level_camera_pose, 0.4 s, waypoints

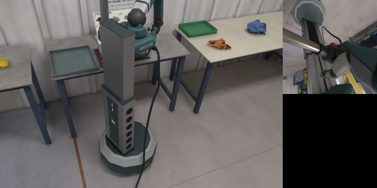R 65 937 1596, -79 9 -60, 48 71 -52, 73, tips 14 7 124, 24 126 114, 7 65 113. Base. Camera 2044, 3 68 73, 100 -5 0
R516734649421509440548571448073t500500500i500500500m500500500 B500500500

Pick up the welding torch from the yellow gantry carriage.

R516734649421508440547571447061t501501500i501506496m498489495
